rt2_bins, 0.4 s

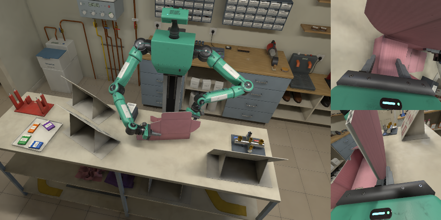R 623 -3 80, -23 91 -34, 97 23 -3, 3. L 500 191 94, 42 -30 -86, 21 -88 41, 61. Base. Camera 1627 156 1308, -71 -9 -70, -16 99 4

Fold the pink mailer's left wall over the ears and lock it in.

0 128 128 128 128 128 128 254 133 119 122 149 117 135 115 128 128 128
